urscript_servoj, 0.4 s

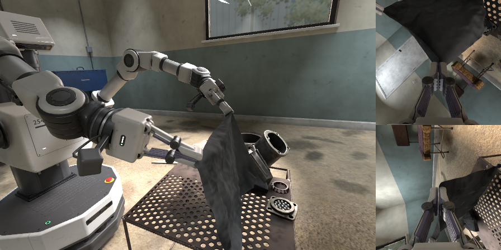R joints 135 -1 74 111 -19 -29, 841 -171 675, 88 31 -36, -34 -12 -93, 1. L joints 131 2 62 74 -41 135, 822 130 682, 66 -62 -42, 23 70 -68, 1. Torso joints 126. Camera 957 -412 814, -43 85 -30, 90 43 -6
servoj([2.3571, -0.0212, 1.2885, 1.9454, -0.3283, -0.4993]) # right
rq_move(252) # right
servoj([2.2880, 0.0315, 1.0801, 1.2989, -0.7127, 2.3491]) # left
rq_move(252) # left
set_torso([0.126])

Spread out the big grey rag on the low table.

servoj([2.4798, -0.0280, 1.7057, 2.4362, -0.4891, -1.0399]) # right
rq_move(254) # right
servoj([2.4487, 0.0412, 1.5550, 1.6115, -0.6708, 1.8997]) # left
rq_move(255) # left
